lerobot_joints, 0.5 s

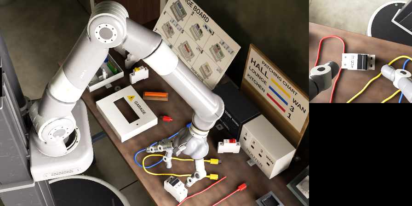R joints -15 27 -33 114 -22 69 -156, 436 -165 122, -35 -21 -91, -52 85 1, 70, tips 0 -48 175, 30 124 158, 0 45 178, -30 125 157. Torso joints 717. Camera 188 -936 1521, 13 60 -79, 98 -20 0
{"j1.pos": -15.1, "j2.pos": 27.5, "j3.pos": -33.3, "j4.pos": 114.3, "j5.pos": -22.2, "j6.pos": 68.8, "j7.pos": -155.7, "grip.pos": 46, "thumb_x.pos": 0.0, "thumb_y.pos": -48.0, "thumb_z.pos": 175.5, "index_x.pos": 30.3, "index_y.pos": 123.6, "index_z.pos": 158.0, "middle_x.pos": 0.0, "middle_y.pos": 45.4, "middle_z.pos": 177.7, "ring_x.pos": -30.3, "ring_y.pos": 124.7, "ring_z.pos": 157.0, "t1.pos": 717.1}

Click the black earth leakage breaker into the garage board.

{"j1.pos": -14.4, "j2.pos": 28.8, "j3.pos": -33.3, "j4.pos": 114.9, "j5.pos": -22.3, "j6.pos": 67.0, "j7.pos": -155.2, "grip.pos": 46, "thumb_x.pos": 0.0, "thumb_y.pos": -48.4, "thumb_z.pos": 175.5, "index_x.pos": 30.3, "index_y.pos": 124.5, "index_z.pos": 157.7, "middle_x.pos": 0.0, "middle_y.pos": 45.7, "middle_z.pos": 177.8, "ring_x.pos": -30.3, "ring_y.pos": 124.2, "ring_z.pos": 157.4, "t1.pos": 717.1}
